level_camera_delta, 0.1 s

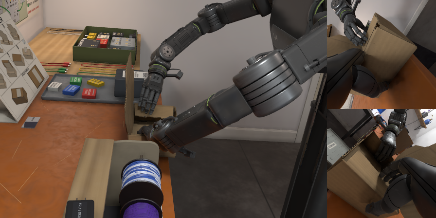R -1 505 1084, -22 94 -25, -3 -26 -97, 57, tips 13 5 105, 18 75 106, 4 74 105, -10 75 102, -23 76 91. L 0 550 889, -38 89 24, 1 26 -96, 5, tips 11 -31 103, 17 -47 104, 3 -49 105, -11 -52 102, -23 -55 92. Base. Camera 563, 4 42 91, 100 -9 0

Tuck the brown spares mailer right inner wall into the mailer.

R498517504518498502487t500507500i500491500m500495500r500494500l500495500 L500502500501500500495t502481492i500509496m500506497r501502499l500502500 B500500500
